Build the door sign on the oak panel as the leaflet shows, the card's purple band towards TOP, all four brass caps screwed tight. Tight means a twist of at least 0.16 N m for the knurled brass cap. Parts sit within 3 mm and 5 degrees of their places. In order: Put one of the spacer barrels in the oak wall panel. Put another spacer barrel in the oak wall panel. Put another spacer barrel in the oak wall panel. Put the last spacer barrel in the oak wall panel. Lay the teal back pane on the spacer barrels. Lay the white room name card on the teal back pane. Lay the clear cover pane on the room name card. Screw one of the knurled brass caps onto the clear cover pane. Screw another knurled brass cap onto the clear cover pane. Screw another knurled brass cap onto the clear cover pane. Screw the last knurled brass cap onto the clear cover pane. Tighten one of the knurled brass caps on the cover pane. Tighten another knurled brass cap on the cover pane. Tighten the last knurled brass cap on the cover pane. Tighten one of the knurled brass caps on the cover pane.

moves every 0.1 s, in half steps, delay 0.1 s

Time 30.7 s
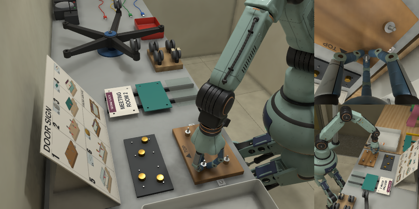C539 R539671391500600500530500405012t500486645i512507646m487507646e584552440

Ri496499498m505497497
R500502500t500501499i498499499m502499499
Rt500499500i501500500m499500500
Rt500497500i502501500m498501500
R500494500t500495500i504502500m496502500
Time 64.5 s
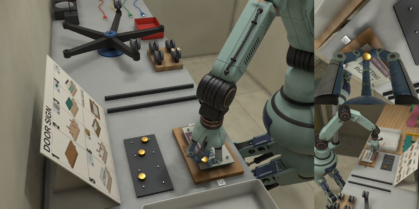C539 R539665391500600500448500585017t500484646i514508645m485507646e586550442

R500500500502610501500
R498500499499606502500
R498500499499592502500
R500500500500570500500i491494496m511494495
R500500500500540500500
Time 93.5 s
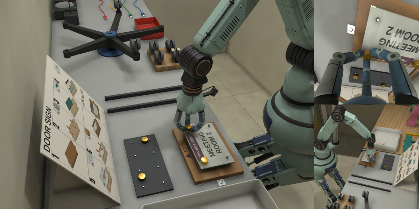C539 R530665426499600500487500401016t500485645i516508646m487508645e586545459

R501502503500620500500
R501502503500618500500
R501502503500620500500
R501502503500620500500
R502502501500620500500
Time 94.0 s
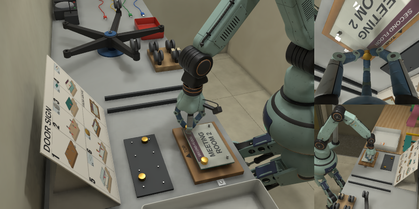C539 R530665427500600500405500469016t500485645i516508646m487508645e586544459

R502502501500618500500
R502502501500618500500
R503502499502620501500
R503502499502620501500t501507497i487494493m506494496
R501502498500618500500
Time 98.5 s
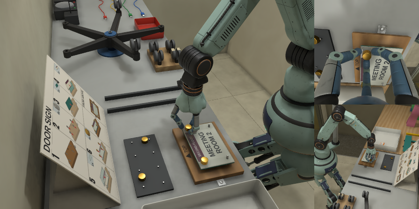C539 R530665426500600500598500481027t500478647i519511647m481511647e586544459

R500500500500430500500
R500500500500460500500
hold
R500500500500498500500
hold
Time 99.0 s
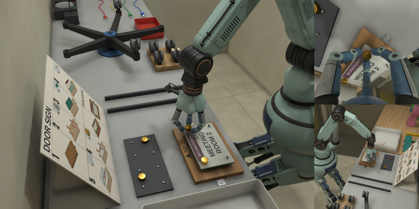C539 R530665426500600500594500534027t500478647i519511647m481511647e586544459

hold
R500500500500502500500t500505500i495497500m504498500
R502498501500504500500
R502498501500506500500t500505500i495497500m504498500
R500498500500510500500t500502500i499499500m504498500
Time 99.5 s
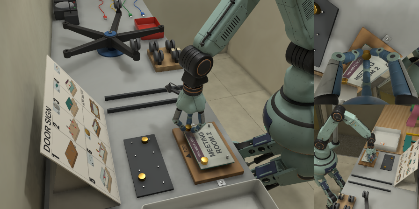C539 R530664426500600500595500532020t500482647i516509647m484509647e586544459

R500500500500528500500t500503498i495497497m504498498
R500500500500552500500t500507497i491495495m508495496
R500500500500580500500t500507496i490495494m508495495
R498500499500606500500t500507497i490496495m507495496
R498498499500616500500t500507497i489496495m508494495
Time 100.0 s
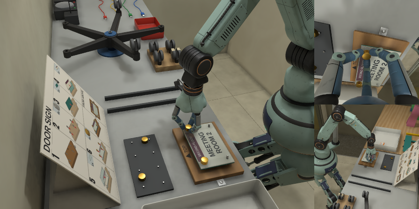C539 R530665426500600500599500483017t500483646i515508646m486509646e586544459

R500498500500616500500t500508496i488495494m509493495
R499498502500618500500t500509496i487493493m509492494
R499498502502620501500
R499498502502620501500
R497498501500618500500
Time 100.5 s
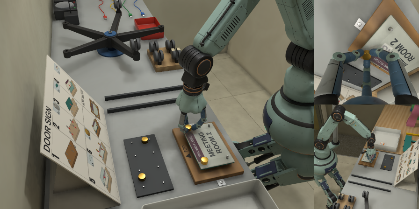C539 R530665426500600500529500404017t500484646i514508646m486509646e586544459

R499498502500616500500
R499498502500618500500
R499498502500618500500
R499498502500620500500
R499498502500618500500
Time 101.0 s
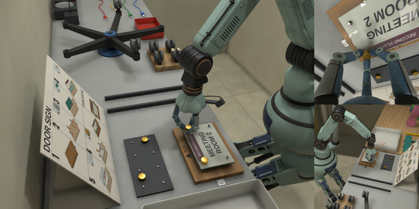C539 R530665426500600500427500432017t500484646i515508647m486509646e586544459

R501498503500616500500
R501498503502616501500
R501498503502618501500
R502498501500618500500i486495493m508492495
R502498501500616500500
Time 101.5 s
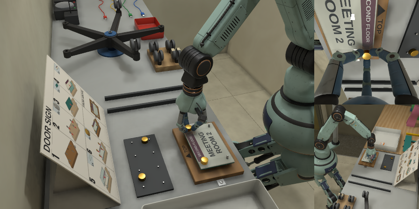C539 R530665426500600500406500535017t500484646i515508646m486509645e586544459

R502498501500618500500
R502498501502618501500
R502498501502616501500
R502498501500616500500
R502498501499618502500
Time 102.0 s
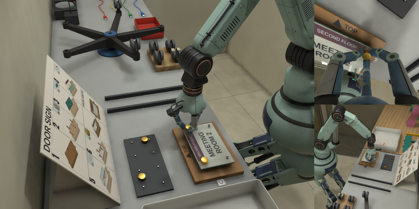C539 R530665426500600500491500600017t500484646i514508646m486508646e586544459

R500498500502614501500
R500498500502598501500
R500498500500576500500i488493493
R500498500500542500500
R500498500500514500500t500508496i490494495m507494496
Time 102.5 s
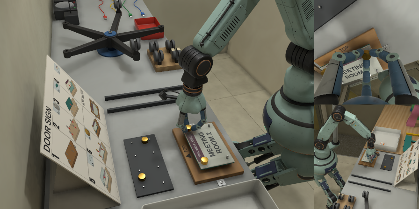C539 R530665426500600500571500571017t500483646i514508646m485508646e586544459

Rt500506497i492496496m505495497
hold
Rm506495497
Rt500507497i492495496
R501498498
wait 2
R501498498500498500500t500505498i493496497m505496498
R501498498500494500500t500502499i498499499m502499499
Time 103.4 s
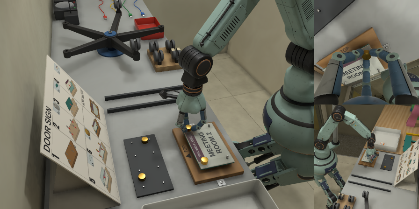C539 R530665426500600500572500569018t500483646i514508646m485508646e586544459

R502498501500478500500t500499500i501500500m499500500
R502498501500458500500t500497500i502501500m497501500
R500498500500428500500t500497500i503501500m497502500
R500500500500404500500m498501500
R500500500500392500500i502501500
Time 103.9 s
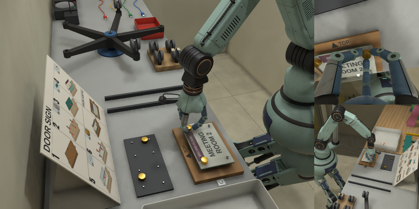C539 R530664426500600500537500593024t500480646i517510647m482509646e586544459

R500500500500392500500t500499500m499501500
R499500502498390499500t500499500
R499500502498388499500
R499500502500390500500
R500500500500388500500
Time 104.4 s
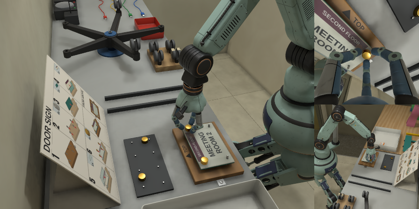C539 R530664426500600500438500579027t500479646i519510647m481510646e587544459

R500500500501392498500
R500500500501392498500
R500500500500390500500
R500500500498392499500
R498500499498390499500
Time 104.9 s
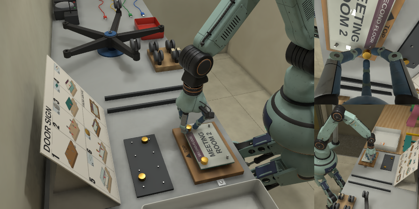C539 R530664426500600500401500487027t500479646i519510647m481510646e587544459

R498500499500390500500
R500500500500388500500
R500500500500388500500
R500500500500390500500
R501500498500390500500
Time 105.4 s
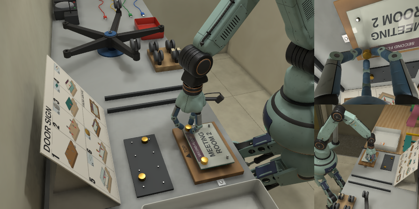C539 R530664426500600500461500408027t500479646i519510647m481510646e586544459

R501500498500388500500
R500500500500390500500
R500500500500392500500
R500500500500390500500
R501500498500388500500
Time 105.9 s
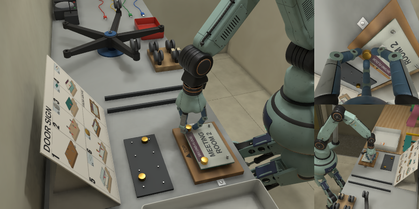C539 R530664426500600500560500420027t500479646i519510647m481510646e586544459

R501500498500390500500
R500500500500388500500
R500500500500394500500
R500500500500410500500
R502500501500428500500
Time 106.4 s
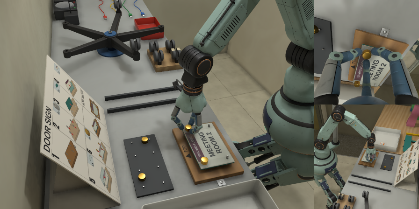C539 R530664426500600500600500509027t500479646i519510647m481510646e586544459

R502500501500460500500
hold
hold
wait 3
R499502502
hold
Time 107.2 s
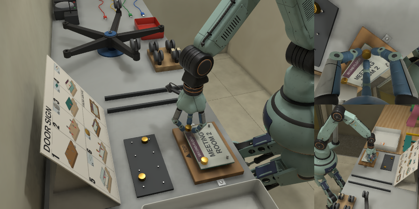C539 R530664426500600500594500533027t500479646i519510647m481510646e587544459

R500500500
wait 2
R498500499t500505500i495497499m504498500
R498500499500502500500
R500500500500506500500t500505500i495497499
R500500500500510500500t500504500i500501500m504498500
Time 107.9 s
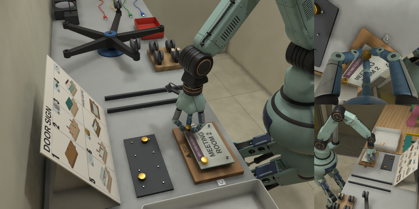C539 R530665426500600500595500532021t500482646i516509647m483509646e586544459

R498500499500528500500t500501499i498499499m502500499
R498502499500552500500t500505498i493496497m506497497
R500502500500582500500t500506497i489494495m508494496
R500500500500606500500i489495495m507494496
R500500500500614500500t500506497i488496495m508493496
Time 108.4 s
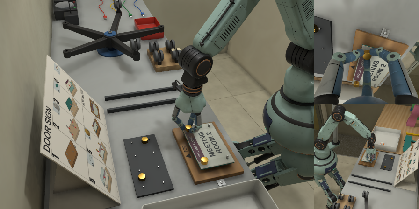C539 R530665426500600500600500492018t500484646i516508647m486509646e586544459

R498500499500618500500t500508496i487495494m509493495
R498500499500618500500i486495493m510492494
R498500499502618501500
R498500499502616501500t500508496
R498500499500616500500
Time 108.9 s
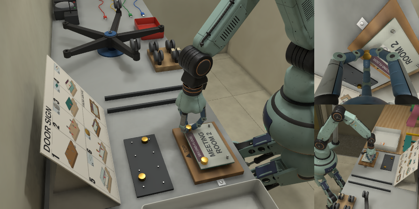C539 R530665426500600500539500408017t500484646i515508646m486509646e586545459

R497500501500618500500
R497500501500618500500
R498500499500616500500
R497498501502616501500
R497500501502618501500
